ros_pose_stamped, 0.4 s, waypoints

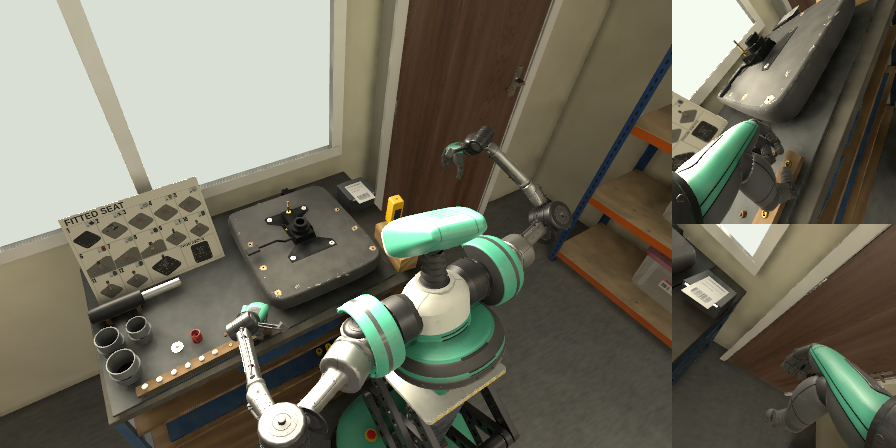R 490 -430 1015, -2 -14 -99, 99 -14 0, 62, tips 15 9 124, 21 85 126, 4 86 125, -12 86 122, -28 87 110. L 385 379 789, 4 -1 -100, -81 58 -4, 10, tips 18 -29 107, 17 -65 108, 6 -43 74, -10 -40 66, -21 -39 60. Base. Camera -296 559 1914, 60 -38 -71, -52 -85 2
right_pose: {position: {x: 0.4903, y: -0.4302, z: 1.0149}, orientation: {x: 0.753, y: 0.654, z: -0.056, w: 0.046}}
right_gripper: {position: 0.0620}
right_thumb: {thumb_x: 0.0146, thumb_y: 0.0086, thumb_z: 0.1243}
right_index: {index_x: 0.0210, index_y: 0.0853, index_z: 0.1256}
right_middle: {middle_x: 0.0041, middle_y: 0.0858, middle_z: 0.1253}
right_ring: {ring_x: -0.0124, ring_y: 0.0859, ring_z: 0.1217}
right_little: {little_x: -0.0278, little_y: 0.0875, little_z: 0.1098}
left_pose: {position: {x: 0.3848, y: 0.3792, z: 0.7885}, orientation: {x: -0.457, y: 0.889, z: -0.015, w: 0.015}}
left_gripper: {position: 0.0101}
left_thumb: {thumb_x: 0.0175, thumb_y: -0.0294, thumb_z: 0.1067}
left_index: {index_x: 0.0173, index_y: -0.0655, index_z: 0.1084}
left_middle: {middle_x: 0.0062, middle_y: -0.0435, middle_z: 0.0742}
left_ring: {ring_x: -0.0097, ring_y: -0.0405, ring_z: 0.0658}
left_little: {little_x: -0.0211, little_y: -0.0388, little_z: 0.0599}
base: {forward: 0.0000, left: 0.0000, turn_left: 0.000}

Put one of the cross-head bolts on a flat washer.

right_pose: {position: {x: 0.4905, y: -0.4303, z: 1.0148}, orientation: {x: 0.753, y: 0.654, z: -0.056, w: 0.046}}
right_gripper: {position: 0.0621}
right_thumb: {thumb_x: 0.0147, thumb_y: 0.0084, thumb_z: 0.1243}
right_index: {index_x: 0.0209, index_y: 0.0855, index_z: 0.1256}
right_middle: {middle_x: 0.0041, middle_y: 0.0856, middle_z: 0.1249}
right_ring: {ring_x: -0.0124, ring_y: 0.0858, ring_z: 0.1217}
right_little: {little_x: -0.0284, little_y: 0.0899, little_z: 0.1089}
left_pose: {position: {x: 0.3858, y: 0.3789, z: 0.7752}, orientation: {x: -0.457, y: 0.889, z: -0.018, w: 0.012}}
left_gripper: {position: 0.0100}
left_thumb: {thumb_x: 0.0175, thumb_y: -0.0293, thumb_z: 0.1066}
left_index: {index_x: 0.0171, index_y: -0.0652, index_z: 0.1082}
left_middle: {middle_x: 0.0062, middle_y: -0.0436, middle_z: 0.0745}
left_ring: {ring_x: -0.0097, ring_y: -0.0403, ring_z: 0.0649}
left_little: {little_x: -0.0209, little_y: -0.0387, little_z: 0.0600}
base: {forward: 0.0000, left: 0.0001, turn_left: 0.000}
